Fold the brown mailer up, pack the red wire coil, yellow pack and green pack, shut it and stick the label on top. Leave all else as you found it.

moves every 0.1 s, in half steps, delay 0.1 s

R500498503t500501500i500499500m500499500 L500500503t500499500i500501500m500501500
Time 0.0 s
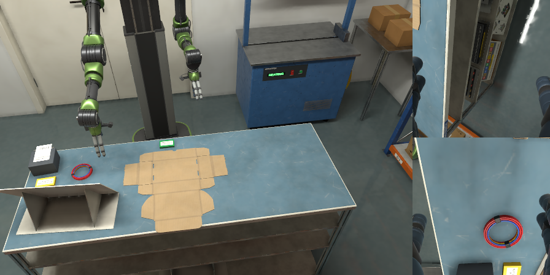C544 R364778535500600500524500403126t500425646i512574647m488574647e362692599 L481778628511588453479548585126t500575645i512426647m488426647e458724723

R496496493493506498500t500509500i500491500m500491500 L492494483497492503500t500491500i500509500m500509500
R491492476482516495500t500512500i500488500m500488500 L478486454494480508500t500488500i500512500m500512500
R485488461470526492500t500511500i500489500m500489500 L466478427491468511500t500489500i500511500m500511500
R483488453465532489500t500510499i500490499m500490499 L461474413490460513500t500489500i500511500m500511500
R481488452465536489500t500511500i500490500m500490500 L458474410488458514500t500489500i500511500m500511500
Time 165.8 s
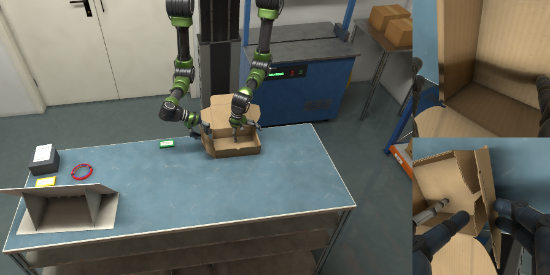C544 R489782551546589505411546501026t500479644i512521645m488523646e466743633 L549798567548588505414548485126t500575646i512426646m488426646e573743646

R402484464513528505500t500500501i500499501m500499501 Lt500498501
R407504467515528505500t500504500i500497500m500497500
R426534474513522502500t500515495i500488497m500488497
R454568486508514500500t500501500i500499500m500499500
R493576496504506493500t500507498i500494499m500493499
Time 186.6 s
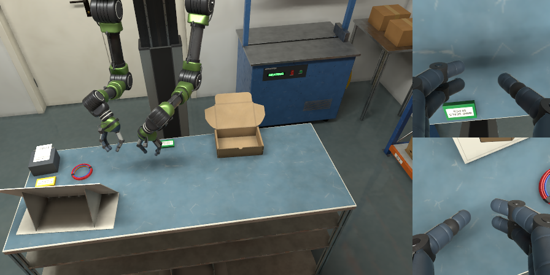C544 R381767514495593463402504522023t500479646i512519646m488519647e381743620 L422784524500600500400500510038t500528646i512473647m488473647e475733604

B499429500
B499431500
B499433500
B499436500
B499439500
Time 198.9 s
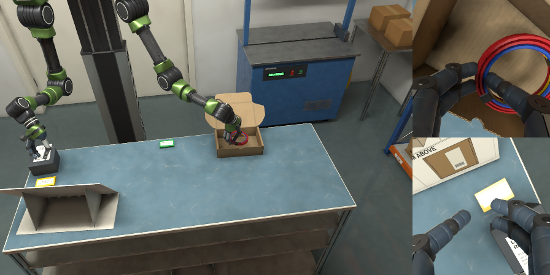C544 R303767505495593463403504523023t500479646i512519646m488519647e300743611 L528797552499600500583500556006t500512644i512489646m488489646e450727599

L497540503
L499526501
L497518503
L499510501
L499504501
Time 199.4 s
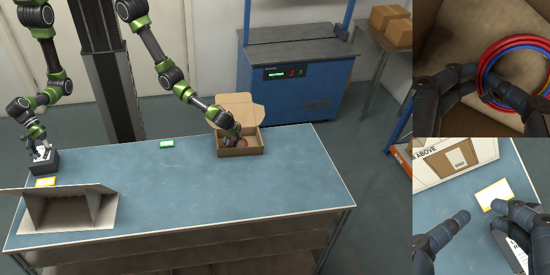C544 R303767505495593463403504523023t500479646i512519646m488519647e300743611 L528806552500600500583500556006t500512644i512489646m488489646e452726597

hold
hold
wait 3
L496496501
hold
hold
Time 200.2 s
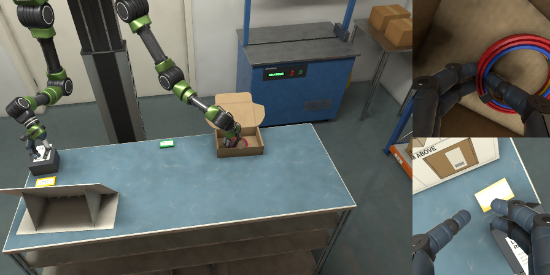C544 R303767505495593463403504523023t500479646i512519646m488519647e300743611 L528807552500600500583500556006t500512644i512489646m488489646e452726597

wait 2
Lt500493497i500507498m500506498
Lt500499500i500501500m500501500
Lt500502500i500498500m500498500
Lt500503500i500497500m500497500
Lt500503500i500496500m500496500
Lt500507500i500493500m500493500
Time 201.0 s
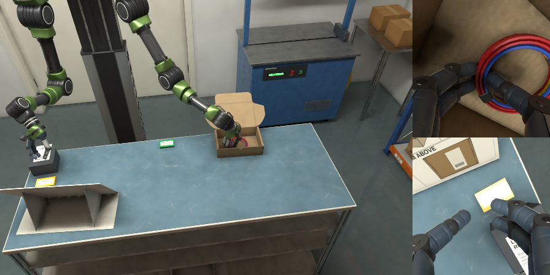C544 R303767505495593463403504523023t500479646i512519646m488519647e300743611 L528807552500600500583500556010t500514645i512487646m488487646e452726597

Lm500493500
Li500495500
hold
hold
hold
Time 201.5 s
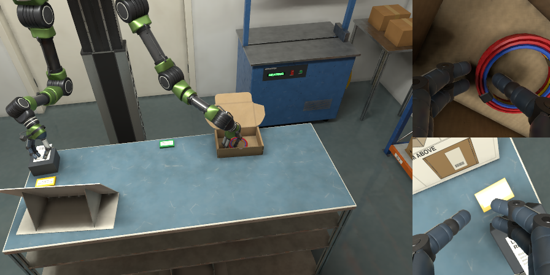C544 R303767505495593463403504523023t500479646i512519646m488519647e300743611 L528807552500600500583500556025t500521645i512479646m488479646e452726597

hold
R499494501 L499494501
R499482501e500482497 L499480501e501482499
R499462501e500464497 L499460501e500466500
R497446503e500450497 L497442503e500450500
R497438503e499444496 L497436503e499446501
R497442503e500444497 L497440503e500444500
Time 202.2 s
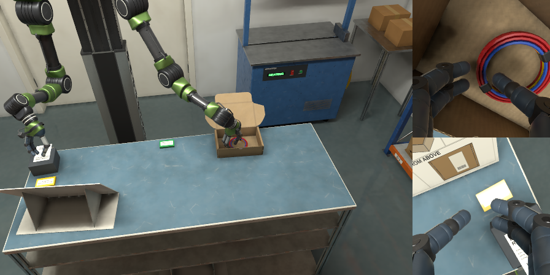C544 R303761505495593463403504523023t500479646i512519646m488519647e300739611 L528801552500600500583500556025t500521645i512479646m488479646e451722597

R499454501e500448500 L499454501e504444496
Re500464500 Le504460496
R499490501
hold
L499496501
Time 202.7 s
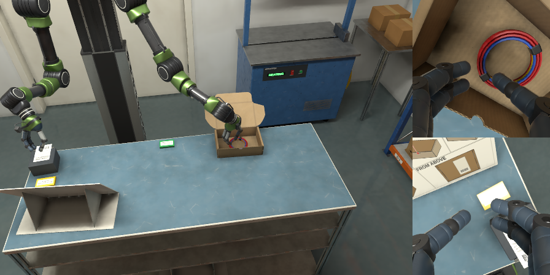C544 R303754505495593463403504523023t500479646i512519646m488519647e300730611 L528794552500600500583500556025t500521645i512479646m488479646e452713597

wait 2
R486538494506486500500t500499500i500502500m500502500 L497486503
R475580485513470502500t500491500i500510500m500510500 L497476503
R465614478517458503500t500482500i500518500m500518500 L499466501
R465626475520454503500t500476500i500525500m500525500 L497464500
R465626475520452503500t500473500i500528500m500527500 L497464500
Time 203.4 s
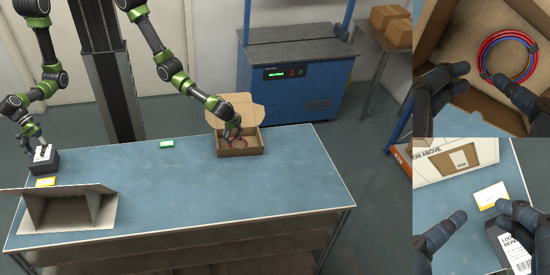C544 R301764503498595468401502511038t500472646i512527647m488527647e298730606 L528791552500600500583500556025t500521645i512479646m488479646e451714598

R468620478520454503500t500472500i500529500m500529500 L497466503
R475584485514468503500t500478499i500522499m500522499 L499474501
R486544494507482502500i500513499
hold
Rm500502500
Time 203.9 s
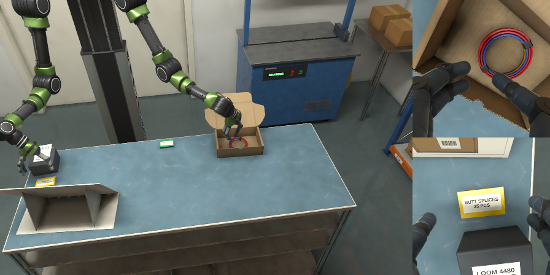C544 R295785499504598479401500484110t500436646i512563647m488563647e295727592 L528785552500600500583500556025t500521645i512479646m488479646e450715599

hold
hold
R499500501
hold
R496500501
R496500501
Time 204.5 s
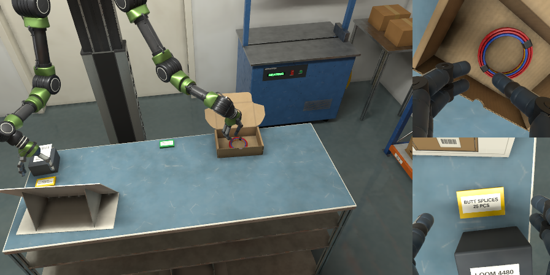C544 R295785499504598479401500483113t500434645i512564646m488565647e294727592 L528785552500600500583500556025t500521645i512479646m488479646e450715599

hold
hold
hold
R501530499
R504562499
R504588499
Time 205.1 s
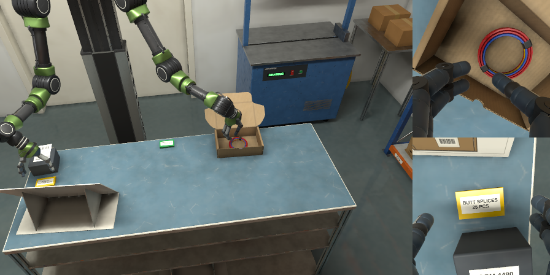C544 R295788499504598479401500483113t500434645i512564646m488565647e294726592 L528785552500600500583500556025t500521645i512479646m488479646e450715599

R503592500
R500576503
R500556503
R499538501
R499530501 L498498504
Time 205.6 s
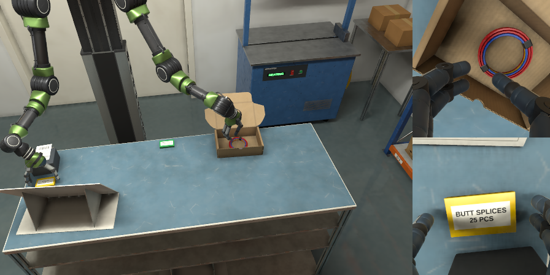C544 R295804499504598480401500483113t500434645i512564646m488565647e294725589 L528785552500600500583500556025t500521645i512479646m488479646e450715599

hold
R498510504
hold
hold
hold
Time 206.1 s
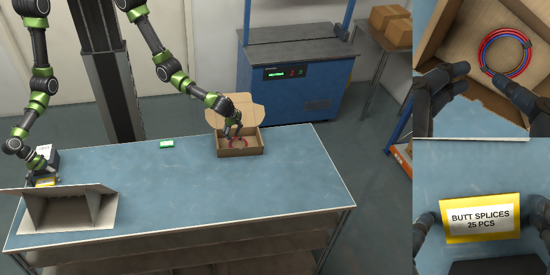C544 R295807499504598479401500483113t500434645i512564646m488565647e294725588 L528785552500600500583500556025t500521645i512479646m488479646e450715599

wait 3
R500498500
hold
hold
Rt500509500i500491500m500492500
Rt500512500i500488500m500488500
Rt500512500i500488500m500488500
Rt500512500i500488500m500488500
Rt500503500i500499500m500499500
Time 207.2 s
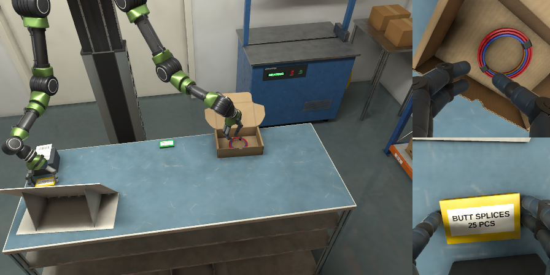C544 R296807499504598479401500483090t500446645i512553646m488554647e294725587 L528785552500600500583500556025t500521645i512479646m488479646e450715599

Rt500506500i500495500m500496500
Rt500512500i500490500m500491500
Rt500519499i500484500m500485500
hold
Rt500520499i500482500m500483500
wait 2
R498480504 L486494505497502497500
R498462504 L473490509496502496500
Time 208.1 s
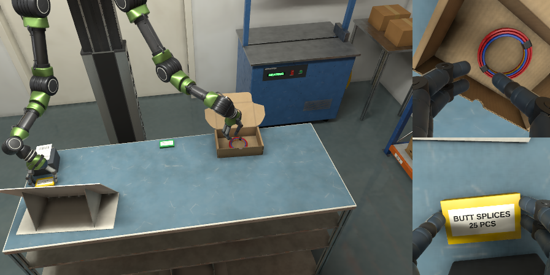C544 R295807499503598479401500483083t500450645i512550646m488551647e294725587 L528785552500600500583500556025t500521645i512479646m488479646e450715599

R499446501 L461488515494504494500
R500438503 L459488518493504493500
R514422509500496500500 L459488518493504493500
R531410520500494500500 L457490516493504493500
R564420538500488500500 L459490515493504493500
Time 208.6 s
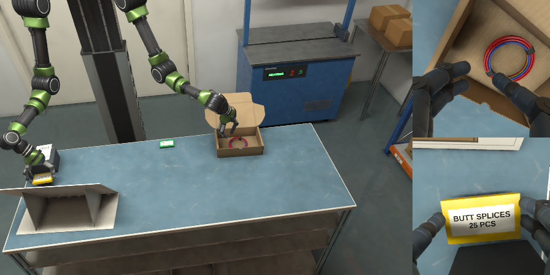C544 R296797499504598479401500483083t500450645i512550646m488551647e294726591 L522784554504600496584499554025t500521645i512479646m488479646e441721605

R591442554500482500500 L457490516493504493500
R613468566501478501500 L460488516493504493500
R620482570501476499500 L459488518492504494500
R623490571501476499500 L460488516493504496500
R622492572501476499500 L459490515494504494500
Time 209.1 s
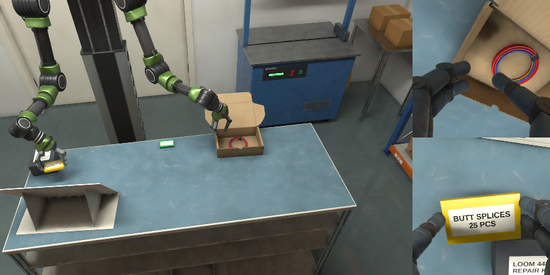C544 R314785509505598480404499471083t500450645i512550646m488551647e300729601 L514781557509599491586497552025t500521645i512479646m488479646e432726613

R624494572500478500500 L459488515493504493500
R623496573500478500500 L459490515493504493500
R623496573500478497500 L457488516493504493500
R622496572500476497500 L459488518493504493500
R622496572500476497500 L457488516493504493500
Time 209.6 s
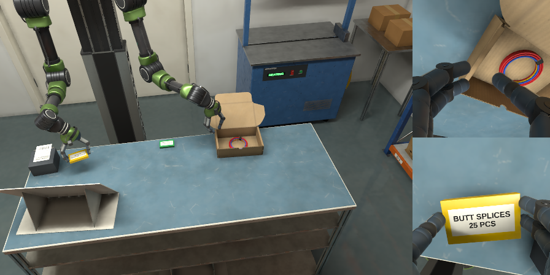C544 R339784523508598481410499457083t500450645i512550646m488551647e302730611 L506779560513598486587496549025t500521645i512479646m488479646e423729621

R617496568500476497500 L461490515494504494500
R584496550 L471492511496504496500
R546498528 L484496507
hold
hold
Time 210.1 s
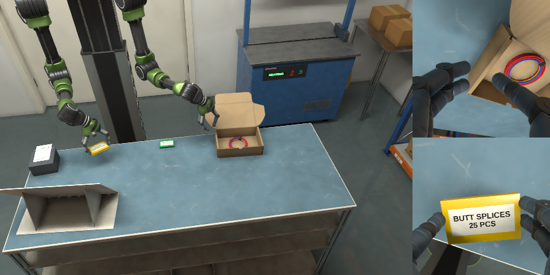C544 R360784535511598482417499445083t500450645i512550646m488551647e303731613 L500778562516597482588494547025t500521645i512479646m488479646e416730627

hold
hold
B500501500
B500505500
B500511500
B500517501
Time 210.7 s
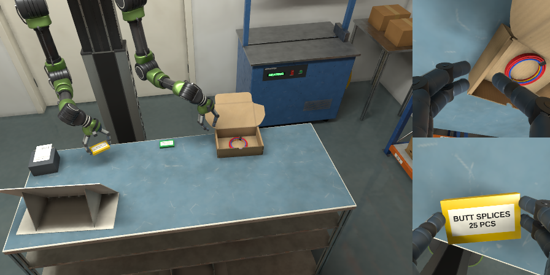C544 R361784535512598483417500445083t500450645i512550646m488551647e304731613 L500778562516597482588494547025t500521645i512479646m488479646e417730627

B500523501
B500529501
B500535501
B500540502
B500545502
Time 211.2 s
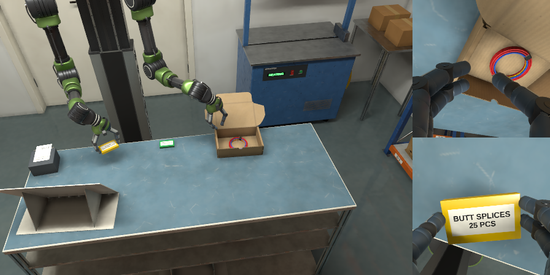C544 R373784536512598483417500444083t500450645i512550646m488551647e317731615 L512778564517597482588494547025t500521645i512479646m488479646e429730629

B500549502
B500553502
B500557503
B499561503
B499564503
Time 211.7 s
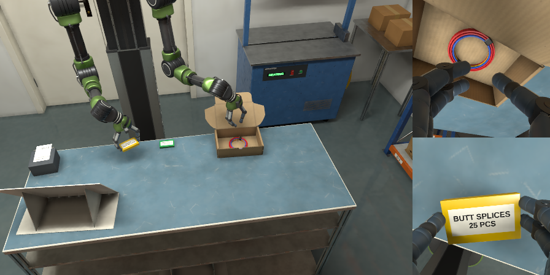C544 R400784540512598483417500444083t500450645i512550646m488551647e342731618 L538778569517597483587494548025t500521645i512479646m488479646e455730633

B500567503
B500569503
B500571503
B500572503
B500573503
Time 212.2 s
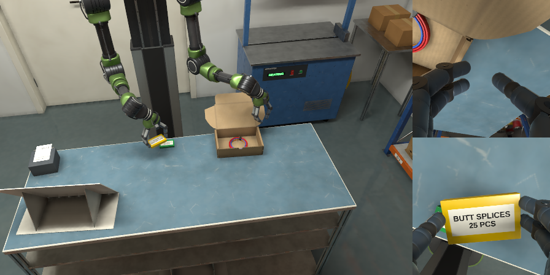C544 R435784545512598483418500443083t500450645i512550646m488551647e377731623 L574778576517597483587494549025t500521645i512479646m488479646e489730639

B499573503
B499572503
B500571503
B500570503
B500568503
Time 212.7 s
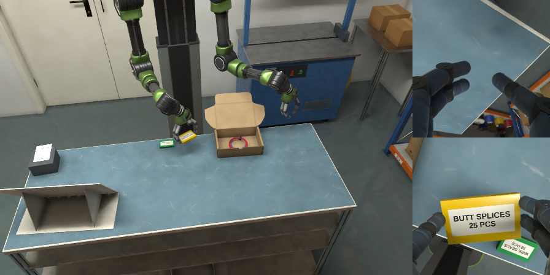C544 R473784551512598483419500442083t500450645i512550646m488551647e414731628 L611778583517597483586494550025t500521645i512479646m488479646e526730646

B500566503
B500563503
B499560503
B499556502
B500552502
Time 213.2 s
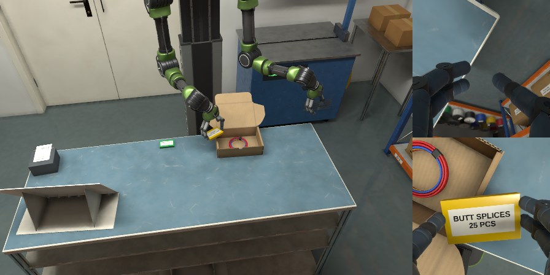C544 R508784557512598483419500441083t500450645i512550646m488551647e447731633 L645778590517597483586494551025t500521645i512479646m488479646e559730652

B500548502
B500543502
B500538502
B500532501
B500527501
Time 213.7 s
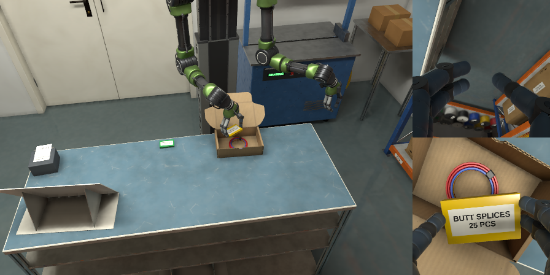C544 R532784561512598483420500440083t500450645i512550646m488551647e471731637 L669778596517597483586494551025t500521645i512479646m488479646e583730657

B500521501
B500515501
B500509500
hold
hold
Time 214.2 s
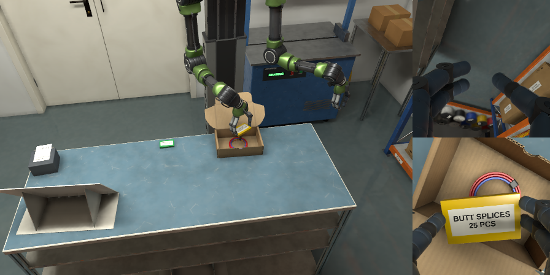C544 R542784563512598483420500440083t500450645i512550646m488551647e481731639 L679778598517597483585494552025t500521645i512479646m488479646e593730659

hold
hold
hold
R485510487500504500500
R471522473500506500500
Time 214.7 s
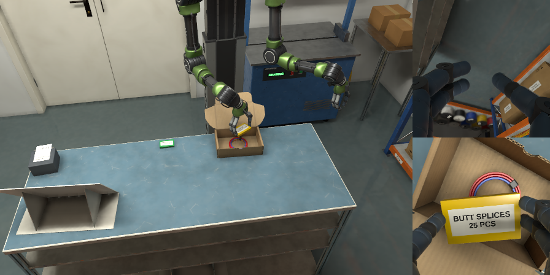C544 R542784563513598483420500440083t500450645i512550646m488551647e481731639 L679778598517597483585494552025t500521645i512479646m488479646e593730659

R465540467500508500500
R471554473
R482564484
R492568494
R497556500
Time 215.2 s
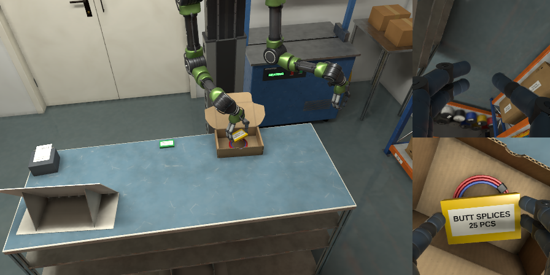C544 R537792558512598483418500443083t500450645i512550646m488551647e481730636 L679778598517597483585494552025t500521645i512479646m488479646e593730659

R500540503
R499526501
R497520503
R497514503
hold
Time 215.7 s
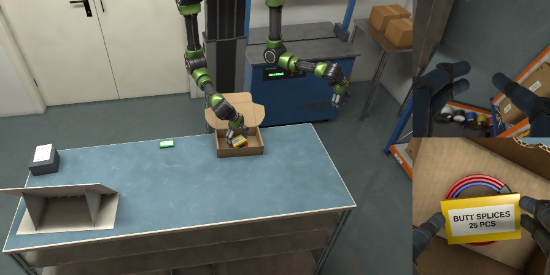C544 R537801558512598483418500443083t500450645i512550646m488551647e482730635 L679778598517597483585494552025t500521645i512479646m488479646e593730659

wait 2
Rt500515500i500487500m500488500
Rt500505500i500496500m500496500
Rt500499500i500501500m500501500
Rt500498500i500502500m500502500
Rt500497500i500503500m500503500
Rt500496500i500504500m500504500
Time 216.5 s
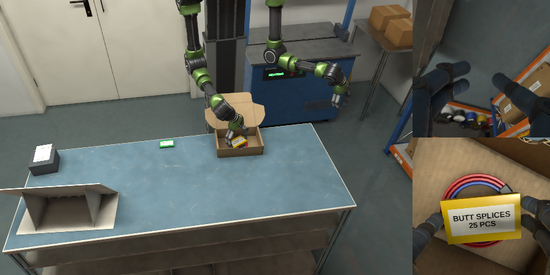C544 R536802558512598483418500443088t500447645i512552646m488553646e482730635 L679778598517597483585494552025t500521645i512479646m488479646e593730659

Rt500494500i500505500m500506500
Ri500503500m500503500
Rt500498500
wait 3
R499482501t500506500i500491500m500491500
R499468501i500489500m500489500
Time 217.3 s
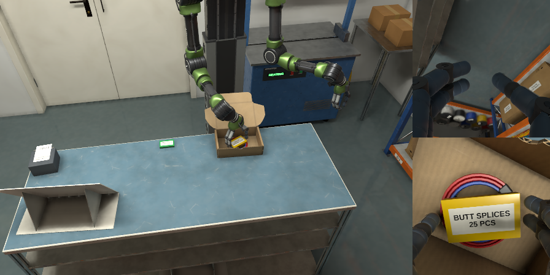C544 R536802558512598483418500443098t500442645i512557646m488557647e482730635 L679778598517597483585494552025t500521645i512479646m488479646e593730659

R499454501t500506500i500495500m500495500
R496450501500502500500t500506500i500495500m500495500
R486438503500510500500t500502500i500499500m500499500
R469430502501518499500t500506500i500494500m500495500
R450440503504530499500t500503500i500498500m500498500
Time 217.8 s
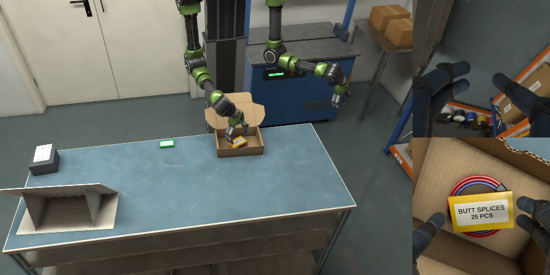C544 R536794558512598483417500444080t500450645i512547646m488548647e481730637 L679778598517597483585494552025t500521645i512479646m488479646e593730659

R432458504506540497500t500507500i500495500m500495500
R422478505506548497500t500501500i500501500m500500501
R418488504506550497500m500501500
R416494502504550499500m500501500
R415496504504550499500
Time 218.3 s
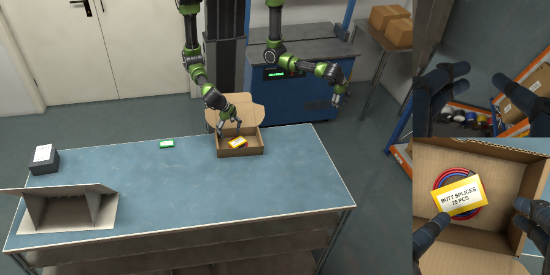C544 R523785558509598483405503469073t500455645i512545646m488545647e478731645 L679778598517597483585494552025t500521645i512479646m488479646e593730659

R416498505504550499500
R416498505504550499500
R418500504506550497500
R418498504506550497500
R418500504506550497500
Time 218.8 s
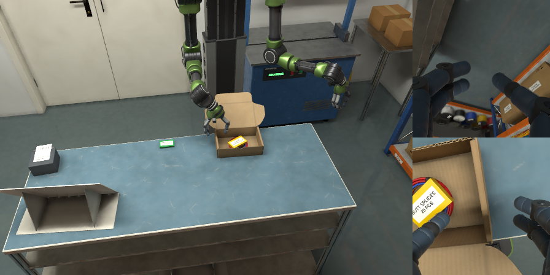C544 R506785559505599485400505504074t500454645i512545646m488545647e477730654 L679778598517597483585494552025t500521645i512479646m488479646e593730659

R416498505506550500500
R416500505506550500500
R416500502506550500500
R416502502504550499500
R416502502504550499500
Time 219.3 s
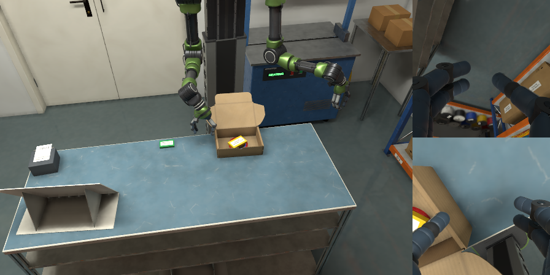C544 R490785560502599488408506538074t500454645i512546646m488545647e479730659 L679778598517597483585494552025t500521645i512479646m488479646e593730658

R416500505504550499500
R416500505504552499500
R416500505506550500500
R416502505506550500500
R418502504507550499500
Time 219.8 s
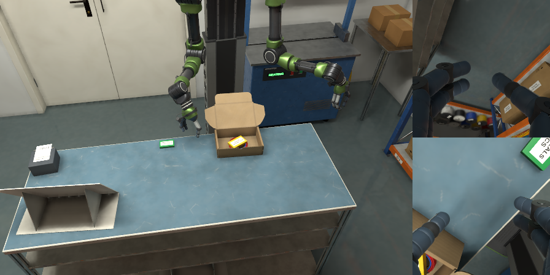C544 R473785560500600491427506568074t500454645i512546646m488545647e482729661 L679778598517597483585494552025t500521645i512479646m488479646e593730658

R416502502506550497500
R416500502506550497500
R415500504504550499500
R416500505506550500500
R416500505506550500500
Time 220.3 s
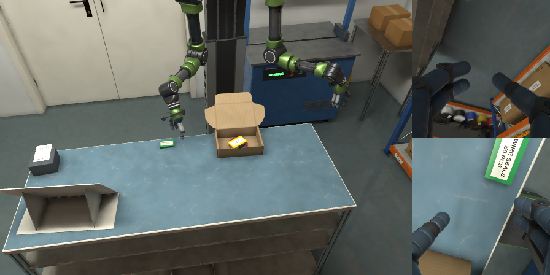C544 R456786561500600496455504589074t500454645i512546646m488545647e484730658 L679778598517597483585494552025t500521645i512479646m488479646e593730658

R418500504506550500500
R421500504504548499500
R442500503504536499500
hold
hold
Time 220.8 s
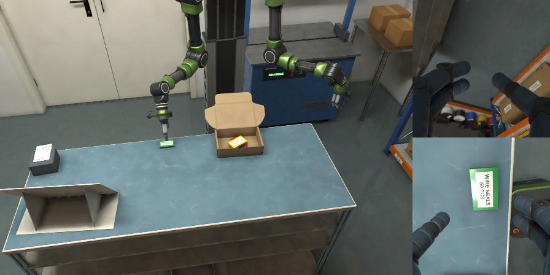C544 R440786562500600500488500599074t500454645i512546646m488545647e483730653 L679778598517597483585494552025t500521645i512479646m488479646e593730658

hold
hold
hold
hold
R504532507500498500500
